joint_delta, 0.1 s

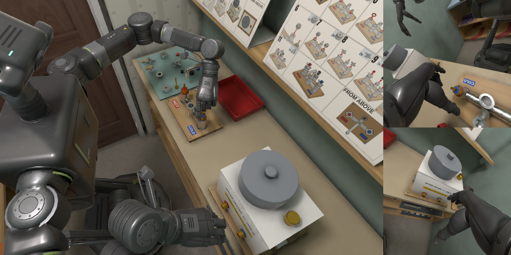R joints 88 82 -58 138 -102 87 -125, 363 -294 236, 0 0 -100, 100 0 0, 96, tips 15 -12 123, 21 106 124, 4 106 125, -13 107 122, -28 104 102. L joints 96 43 -90 85 126 -79 -73, 472 153 149, 0 0 -100, 36 93 0, 72, tips 14 12 123, 15 -106 124, 6 -43 77, -10 -40 66, -21 -39 60. Torso joints 254. Base. Camera 347 -406 834, 8 56 -82, 99 -17 -2

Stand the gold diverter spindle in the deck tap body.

Rt500500500 L502504501502501497500494t501496501i500511502m500499498r500500499l500500500 B500500500
